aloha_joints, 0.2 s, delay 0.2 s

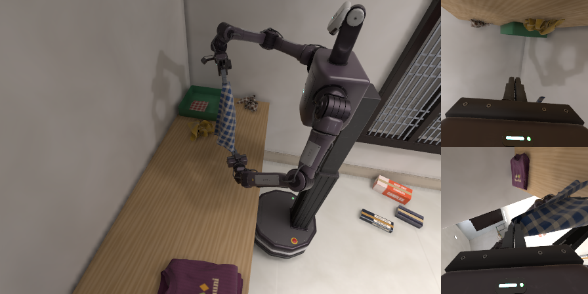R joints 95 31 -77 73 -73 54 -42, 519 8 597, -32 81 -49, 2 -51 -86, 3. L joints 9 29 -44 66 -26 49 9, 451 30 183, 40 -91 7, 92 40 0, 2. Torso joints 938. Base. Camera 357 987 1145, 12 -70 -70, -98 -20 2
[0.152, 0.499, -0.769, 1.156, -0.458, 0.849, 0.154, 0.02, 1.656, 0.535, -1.344, 1.279, -1.276, 0.939, -0.733, 0.02, 0.938, 0.000, 0.000, 0.000]

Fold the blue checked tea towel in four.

[0.150, 0.513, -0.763, 1.178, -0.459, 0.828, 0.157, 0.00, 1.647, 0.544, -1.346, 1.279, -1.274, 0.950, -0.742, 0.02, 0.938, 0.000, 0.000, 0.000]
